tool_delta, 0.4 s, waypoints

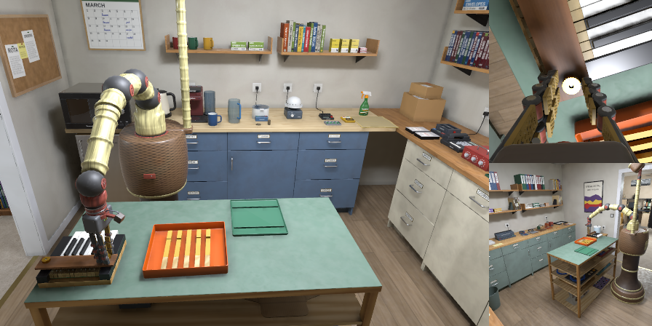R -461 761 861, 1 100 1, 19 -1 98, 32. Base. Camera 853, 1 42 91, 100 -2 0

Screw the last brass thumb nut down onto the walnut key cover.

R500500500500500386500 B500500500
